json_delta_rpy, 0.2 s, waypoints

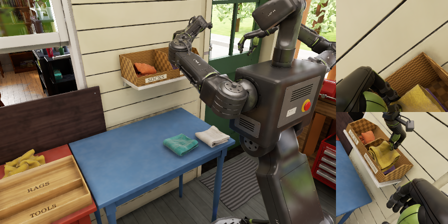R 426 -308 1236, 20 16 -97, 79 56 25, 25, tips 15 27 125, 21 66 125, 4 67 125, -13 67 121, -28 69 109. L 677 -51 1250, 36 2 -93, -93 -4 -36, 1, tips 17 -36 125, 22 -51 126, 5 -51 126, -12 -47 122, -27 -49 109. Base. Camera -411 733 1536, 75 -48 -46, -54 -84 -2

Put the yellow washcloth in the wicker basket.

{"right": {"position": {"x": 0.0, "y": 0.1, "z": -0.1}, "rotation": {"roll": 0.0, "pitch": 0.0, "yaw": -0.3}, "thumb": {"thumb_x": -0.3, "thumb_y": -0.7, "thumb_z": 0.1}, "index": {"index_x": 0.0, "index_y": 0.3, "index_z": 0.0}, "middle": {"middle_x": 0.0, "middle_y": -0.1, "middle_z": 0.0}, "little": {"little_x": 0.1, "little_y": -0.5, "little_z": 0.0}}, "left": {"position": {"x": 36.1, "y": 0.5, "z": -20.0}, "rotation": {"roll": 0.1, "pitch": -2.8, "yaw": 0.1}, "grip": 0.00, "thumb": {"thumb_x": 2.1, "thumb_y": -32.9, "thumb_z": -16.2}, "index": {"index_x": -3.6, "index_y": 19.3, "index_z": -8.9}, "middle": {"middle_x": 0.4, "middle_y": 9.5, "middle_z": -5.6}, "ring": {"ring_x": 0.0, "ring_y": -0.5, "ring_z": -0.1}, "little": {"little_x": 0.0, "little_y": -0.4, "little_z": 0.0}}, "base": {"forward": 0.0, "left": -0.4, "turn_left": 0.0}}
